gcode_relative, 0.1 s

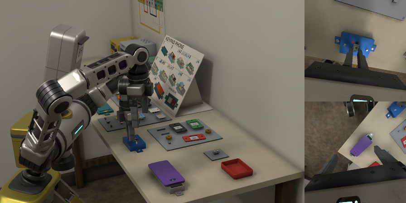R 386 -117 235, 0 0 -100, 0 100 0, 110. L 267 137 35, 0 0 -100, 58 -82 0, 15. Base. Camera 812 -1578 873, -24 90 -36, 97 24 -5

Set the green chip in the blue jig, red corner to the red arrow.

T2 G91 G1 X0.1 Y0.0 Z-1.4 A0.0 B0.0 C0.0 S13.3
